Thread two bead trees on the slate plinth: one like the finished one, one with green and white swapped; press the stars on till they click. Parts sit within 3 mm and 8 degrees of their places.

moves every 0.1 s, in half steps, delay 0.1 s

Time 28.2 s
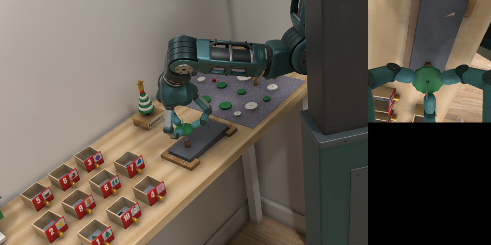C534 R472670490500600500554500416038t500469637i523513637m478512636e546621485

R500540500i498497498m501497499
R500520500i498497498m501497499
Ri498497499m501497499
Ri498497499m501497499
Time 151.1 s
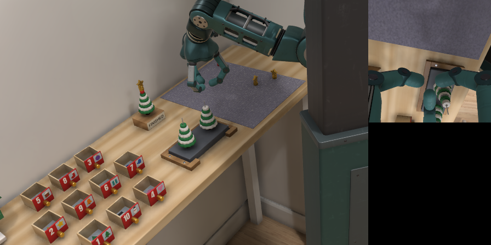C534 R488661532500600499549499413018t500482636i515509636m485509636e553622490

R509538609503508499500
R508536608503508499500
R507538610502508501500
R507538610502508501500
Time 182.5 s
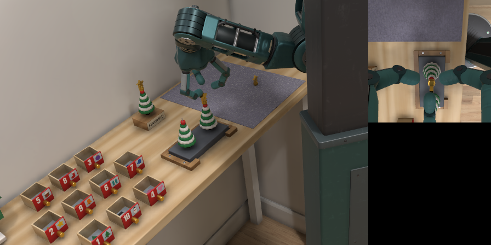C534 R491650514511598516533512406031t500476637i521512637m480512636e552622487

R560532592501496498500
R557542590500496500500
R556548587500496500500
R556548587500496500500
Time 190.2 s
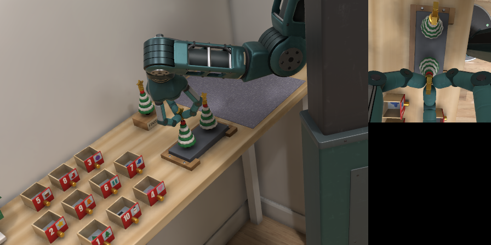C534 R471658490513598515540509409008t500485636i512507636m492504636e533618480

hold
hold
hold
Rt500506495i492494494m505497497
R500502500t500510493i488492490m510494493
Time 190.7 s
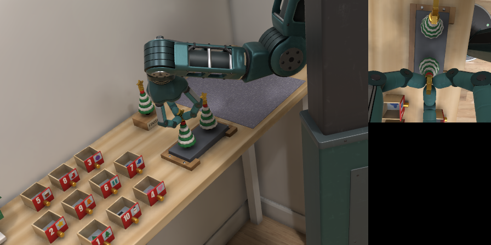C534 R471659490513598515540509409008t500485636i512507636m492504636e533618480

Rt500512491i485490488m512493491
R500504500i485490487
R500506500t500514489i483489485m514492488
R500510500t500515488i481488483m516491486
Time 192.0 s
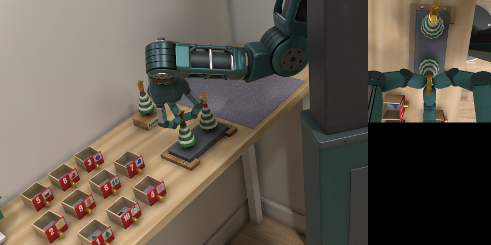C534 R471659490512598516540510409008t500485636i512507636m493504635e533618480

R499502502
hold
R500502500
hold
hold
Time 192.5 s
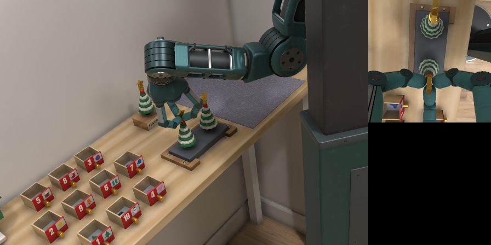C534 R471659490513598516540509409008t500485636i512507637m493504636e533618480

Rt500508494i488493491m510494491
Rt500500499i499500500m501500500
Rt500499500i501500500m499500500
Rt500498500i502501500m498501500
Rt500497500i503501500m497502500
Rt500496500i503502500m497502500
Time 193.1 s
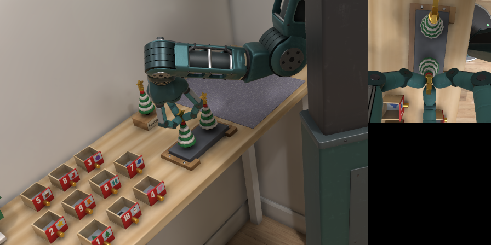C534 R471659490513598515540509409009t500485636i512507637m492504636e533618480

Rt500492500i507504500m489506500
Rt500488501i511506500m485508501
Rt500491501i509505500
Rt500495500
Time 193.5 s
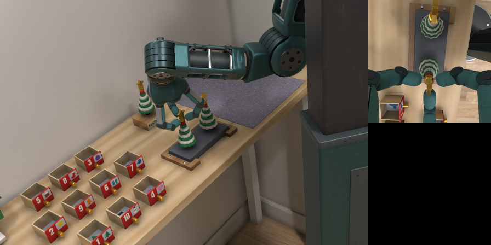C534 R471660490513598515540509409031t500474637i521512637m481511636e534618480

hold
hold
R500488500
R500470500499500502500
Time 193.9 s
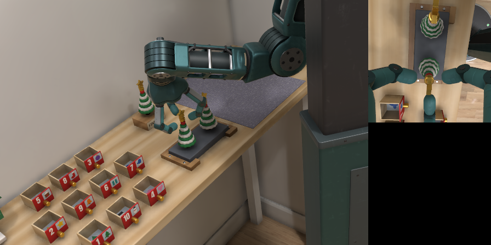C534 R471659490513598515540509409040t500471637i524514637m476514637e533618480

R501444503496500502500
R503418506494500503500
R517416523494500503500
R538436551495500504500
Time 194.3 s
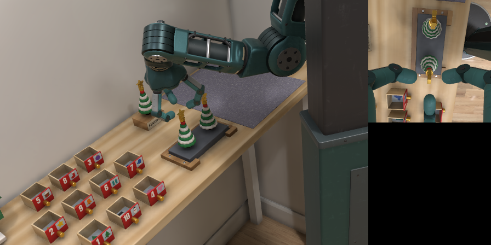C534 R472646491511599512540507408040t500471637i524514637m476514637e531618481

R556462576495500504500
R563480587494500506500
R566490590493500505500
R566492590494500503500
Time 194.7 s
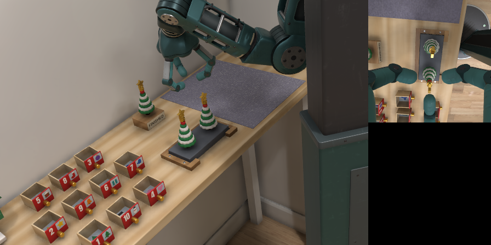C534 R483639506506599508539505408040t500471637i524514637m476514637e542621487

R564492589495500504500
R563492587495500504500
R563492587495500504500
R563490587495500504500
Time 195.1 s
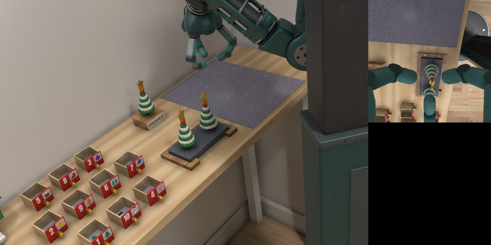C534 R496637524503600503539501408040t500471637i524514637m476514637e550622490

R557492578497500505500
R544494560498500503500
R526496535499502502500
R510498515
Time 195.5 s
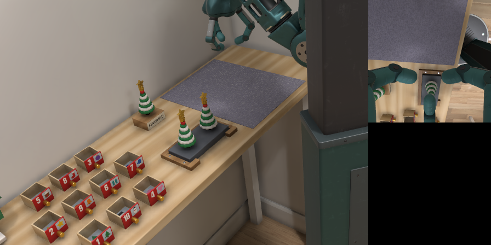C534 R506636537500600500539500408040t500471637i524514637m476514637e553622491

hold
hold
hold
R500500500
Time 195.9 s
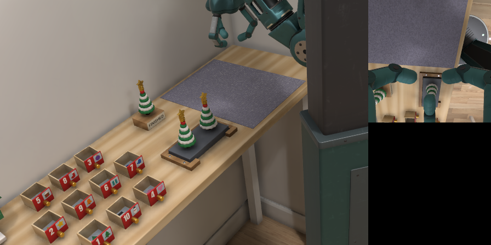C534 R508636539500600500539500408040t500471637i524514637m476514637e553622491

hold
hold
hold
hold
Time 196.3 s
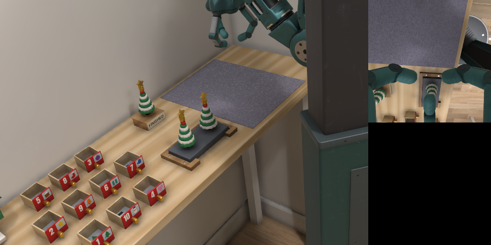C534 R508636539500600500539500408040t500471637i524514637m476514637e553622491

hold
hold
hold
hold
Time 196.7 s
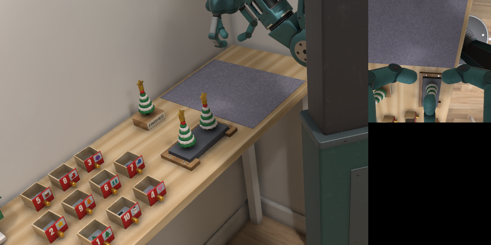C534 R508636539500600500539500408040t500471637i524514637m476514637e553622491

done
